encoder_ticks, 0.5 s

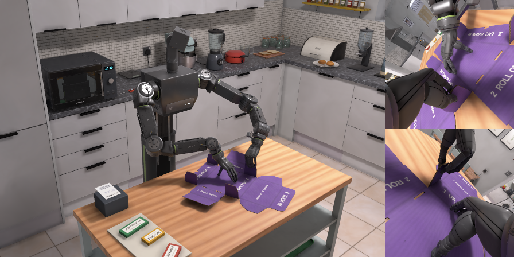R joints 43 19 -64 92 21 -68 43, 535 3 14, 1 0 -100, 94 35 0, 81, tips 12 -10 103, 18 88 105, 2 94 105, -10 90 102, -24 88 86. L joints 62 36 -71 75 92 -56 -51, 580 122 62, 8 2 -100, -21 98 1, 0, tips 14 -34 104, 18 -44 105, 2 -42 105, -10 -40 102, -23 -40 92. Torso joints 792. Base. Camera 1777 -1238 1107, -71 57 -42, 62 78 1
2535,2262,1316,3090,2287,1280,2542,81,12,-10,103,18,88,105,2,94,105,-10,90,102,-24,88,86,2749,2453,1237,2904,3093,1408,1463,0,14,-34,104,18,-44,105,2,-42,105,-10,-40,102,-23,-40,92,792,0,0,2048

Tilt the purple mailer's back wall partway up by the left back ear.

2533,2253,1312,3084,2294,1267,2542,75,13,-10,103,18,89,104,5,82,107,-11,90,102,-24,88,86,2774,2369,1265,2723,3180,1291,1214,0,16,-67,84,16,-24,95,4,-33,100,-10,-34,99,-23,-41,92,792,0,0,2048
